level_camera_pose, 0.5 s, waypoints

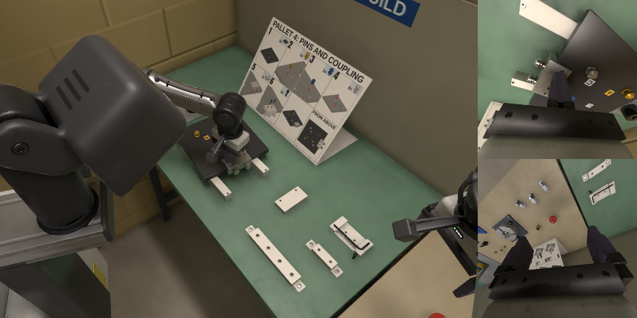R 316 502 229, 0 100 0, -26 0 96, 94. L -25 771 662, 0 100 0, -78 0 63, 0. Base. Camera 847, 0 77 64, 100 0 0
R579626307500600500474500596094 L494693415500600500422500563000 B500500500

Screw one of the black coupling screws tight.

R579625307500600500474500596094 L494696415500600500426500567000
